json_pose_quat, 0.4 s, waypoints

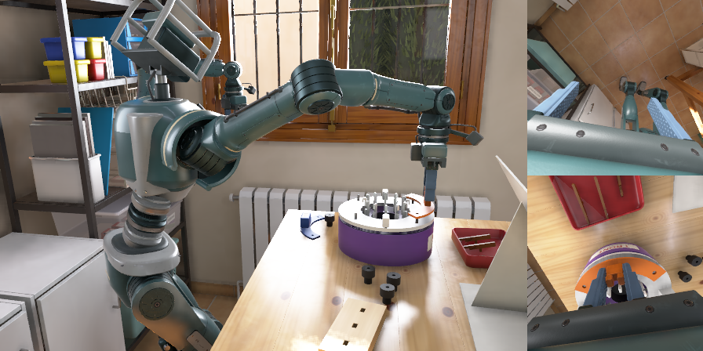R 479 -492 137, -3 -1 -100, -68 -74 3, 25. L 385 324 186, 0 0 -100, 0 -100 0, 110. Base. Camera -310 -1176 465, 46 85 -27, 88 -48 -3
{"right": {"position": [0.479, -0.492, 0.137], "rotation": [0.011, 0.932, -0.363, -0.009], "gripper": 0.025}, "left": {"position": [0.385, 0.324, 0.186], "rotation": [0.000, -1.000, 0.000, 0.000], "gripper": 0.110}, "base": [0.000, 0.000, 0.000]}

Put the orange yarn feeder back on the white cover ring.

{"right": {"position": [0.479, -0.492, 0.128], "gripper": 0.000}, "left": {"position": [0.384, 0.325, 0.186]}}
